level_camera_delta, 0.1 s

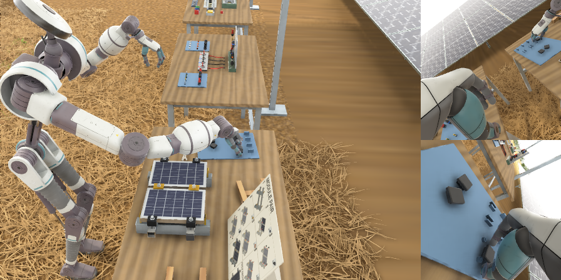R 181 1203 1680, 49 87 -7, 13 0 99, 26, tips 21 26 154, 22 91 155, 8 54 93. L -315 942 2163, 0 100 1, -100 0 2, 40, tips 21 -28 153, 33 -89 155, 9 -88 155. Base. Camera 1232, 1 56 83, 100 -2 0

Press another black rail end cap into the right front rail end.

R500500500500500500495t500504500i500495500m500500499 L500500500500500500499t500500500i500500500 B500500500
